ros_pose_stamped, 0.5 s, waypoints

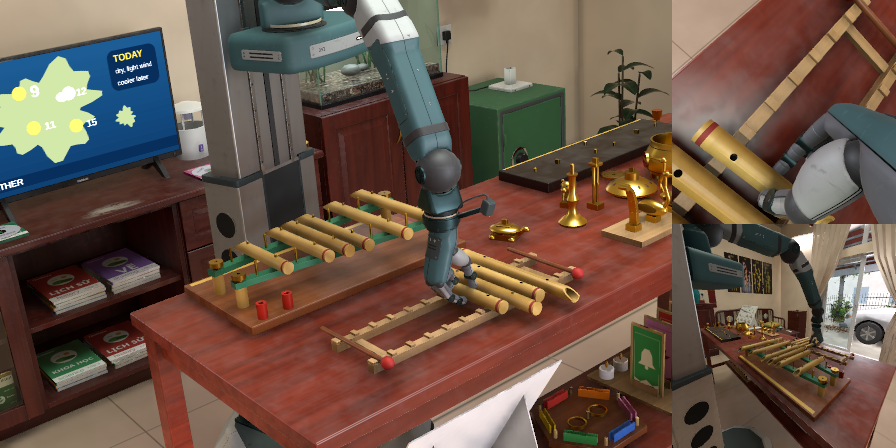R 591 -209 816, 16 58 -80, -21 -77 -60, 8, tips 15 30 124, 16 62 125, 7 44 69. Base. Camera 1426 -1499 1551, -61 70 -36, 77 63 -10
pose: {position: {x: 0.5907, y: -0.2094, z: 0.8157}, orientation: {x: -0.940, y: 0.124, z: -0.041, w: 0.315}}
gripper: {position: 0.0080}
thumb: {thumb_x: 0.0154, thumb_y: 0.0296, thumb_z: 0.1241}
index: {index_x: 0.0159, index_y: 0.0617, index_z: 0.1255}
middle: {middle_x: 0.0065, middle_y: 0.0435, middle_z: 0.0687}
base: {forward: 0.0000, left: 0.0000, turn_left: 0.000}

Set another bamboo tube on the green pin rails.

pose: {position: {x: 0.5908, y: -0.2093, z: 0.8363}, orientation: {x: -0.940, y: 0.124, z: -0.041, w: 0.315}}
gripper: {position: 0.0000}
thumb: {thumb_x: 0.0173, thumb_y: 0.0484, thumb_z: 0.1182}
index: {index_x: 0.0186, index_y: 0.0438, index_z: 0.1192}
middle: {middle_x: 0.0066, middle_y: 0.0436, middle_z: 0.0639}
base: {forward: 0.0000, left: 0.0000, turn_left: -0.001}
